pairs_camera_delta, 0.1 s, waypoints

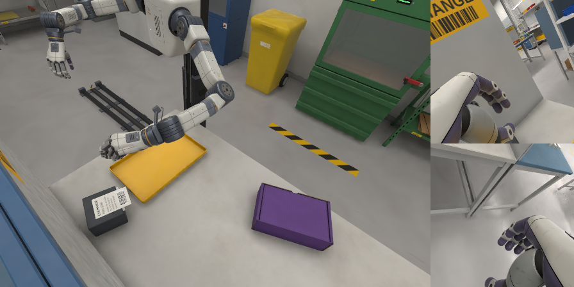R -730 -360 1075, -8 56 83, 5 83 -55, 52, tips 15 13 124, 21 80 125, 4 80 126, -13 81 121, -28 83 109. L -340 36 723, -62 56 55, 73 15 66, 23, tips 16 -29 124, 23 -67 125, 6 -67 125, -10 -40 66, -22 -39 59. Base. Camera 1663, 8 -66 -74

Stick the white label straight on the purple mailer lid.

R: position x=-1 y=+0 z=+0 rotation rx=-0.3 ry=+0.3 rz=+0.2 grip=-1 thumb thumb_x=+0 thumb_y=+0 thumb_z=+0 index index_x=+0 index_y=+1 index_z=+0 ring ring_x=+0 ring_y=+0 ring_z=+0 little little_x=+0 little_y=+0 little_z=+1 | L: position x=+24 y=+19 z=-5 rotation rx=-0.4 ry=+1.0 rz=-5.6 grip=+7 thumb thumb_x=-1 thumb_y=+4 thumb_z=+1 index index_x=+0 index_y=-2 index_z=+0 middle middle_x=+0 middle_y=-2 middle_z=+0 ring ring_x=+0 ring_y=+0 ring_z=+1 little little_x=+0 little_y=+0 little_z=+1 | base forward=+0 left=+0 turn_left=+0.0
